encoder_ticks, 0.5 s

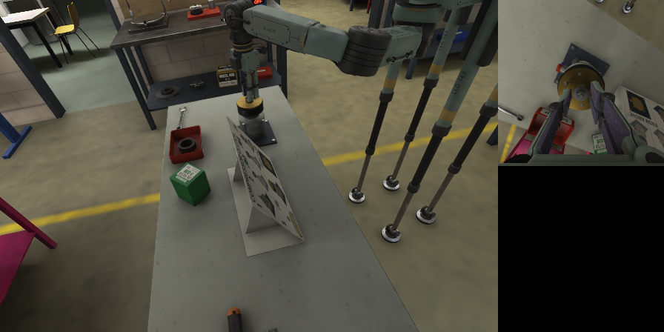R joints -32 103 81 93 77 97 100, 734 -146 188, 1 0 -100, -29 96 0, 32. Torso joints 619. Base. Camera 984 651 638, -18 -70 -69, -93 35 -11
1685,3215,2975,3109,2926,3157,3189,32,619,0,0,2048

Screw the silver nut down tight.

1680,3230,2956,3112,2912,3167,3187,32,619,0,0,2048
